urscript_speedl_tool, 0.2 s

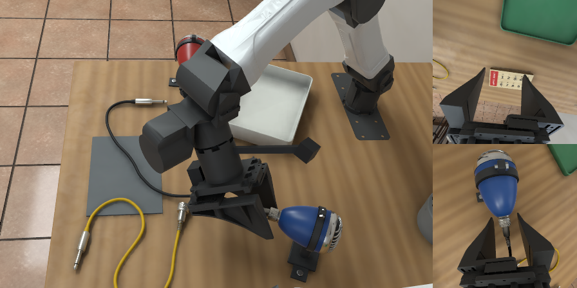R 135 600 397, 39 82 -41, -31 -31 -90, 48. L 84 551 110, 1 100 3, 12 2 -99, 75. Camera 663, 7 74 67, 100 -9 0

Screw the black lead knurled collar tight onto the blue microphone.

speedl(in_tool([-0.004, 0.012, -0.039, -1.53, -0.04, -0.75]), a=5) # right
rq_move(92) # right
speedl(in_tool([0.000, -0.001, 0.000, 0.00, 0.00, 0.00]), a=5) # left
rq_move(0) # left
